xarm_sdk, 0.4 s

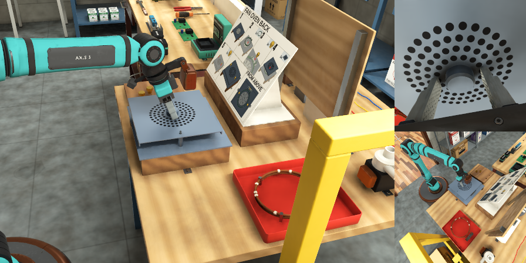R 690 -144 980, 27 -15 -95, 47 88 0, 58. Camera 26 -944 1649, 57 58 -59, 73 -68 3
arm.set_servo_cartesian([690.0, -144.3, 980.2, 179.9, 18.0, 151.6])
arm.set_gripper_position(451)

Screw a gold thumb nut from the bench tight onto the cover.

arm.set_servo_cartesian([699.9, -83.8, 1034.5, 178.2, 17.4, 158.8])
arm.set_gripper_position(439)
